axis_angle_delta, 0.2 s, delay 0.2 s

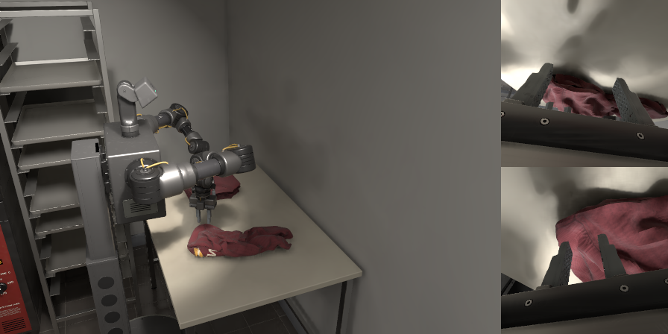R 319 42 88, 0 -1 -100, 86 -52 0, 35. L 362 191 75, -5 -57 -82, 100 -8 0, 80. Base. Camera -16 -1478 1079, 31 85 -43, 94 -34 1

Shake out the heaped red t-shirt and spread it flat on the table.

right position: -0.1 0.1 0.1; rotation: 0.00 0.00 -1.00 16.4; gripper: 4.7
left position: 0.0 0.0 0.0
base: 0.0 0.0 0.0
